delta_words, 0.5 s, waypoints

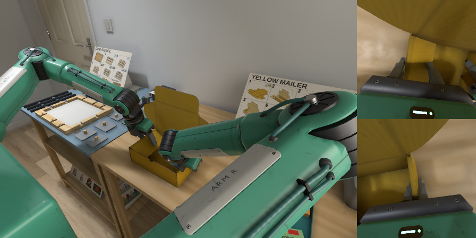R 39 538 523, 31 85 42, 81 0 -58, 9. L -136 497 629, 24 96 17, 81 -11 -58, 56. Base. Camera 562, -1 53 85, 100 2 0

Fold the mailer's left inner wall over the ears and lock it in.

R down 6 away 1 tipaway 1 tipright 1 close 9 L left 9 down 29 away 20 tipaway 16 ccw 1 tipright 5 open 1 B500500500
